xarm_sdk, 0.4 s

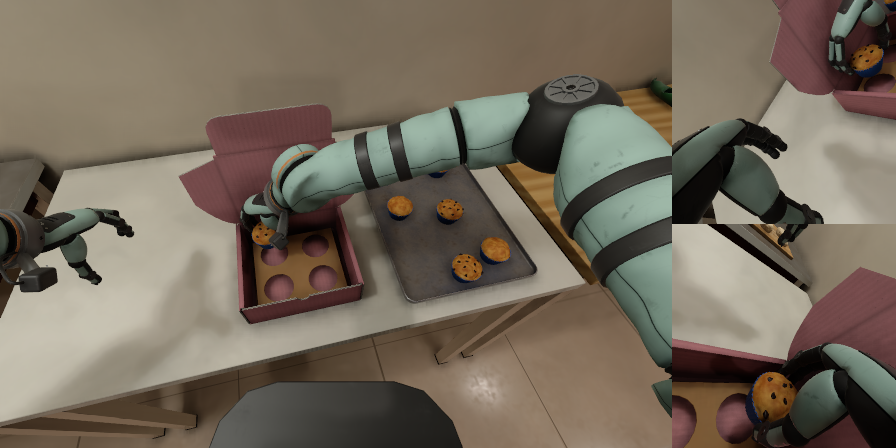R 426 132 104, 0 -1 -100, 49 87 -1, 51, tips 12 8 105, 20 71 105, 5 72 105. L 337 346 175, 0 0 -100, -99 13 0, 70, tips 13 2 104, 18 -80 105, 4 -81 105. Base. Head 0 50. Camera 103 3 572, 59 0 -81, 0 -100 0
right.set_servo_cartesian([425.9, 132.3, 103.6, -179.6, -0.1, 150.9])
right.set_gripper_position(534)
right.move_thumb(12.2, 8.3, 104.5)
right.move_index(20.2, 71.1, 105.5)
right.move_middle(5.3, 71.9, 105.2)
left.set_servo_cartesian([336.8, 345.5, 174.7, 179.8, -0.2, -97.3])
left.set_gripper_position(737)
left.move_thumb(12.9, 2.0, 104.4)
left.move_index(17.8, -80.3, 105.3)
left.move_middle(3.9, -80.8, 105.2)
base.move(0.0, 0.0, 0.0)
head.move(-0.1, 50.0)

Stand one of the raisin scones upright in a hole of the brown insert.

right.set_servo_cartesian([425.6, 131.5, 53.8, -179.7, -0.1, 150.9])
right.set_gripper_position(375)
right.move_thumb(13.2, 12.4, 104.5)
right.move_index(20.1, 68.9, 105.5)
right.move_middle(5.3, 70.5, 105.1)
left.set_servo_cartesian([337.0, 345.2, 174.8, 179.8, -0.1, -97.4])
left.set_gripper_position(740)
left.move_thumb(12.9, 2.1, 104.4)
left.move_index(17.9, -80.3, 105.3)
left.move_middle(3.9, -81.0, 105.2)
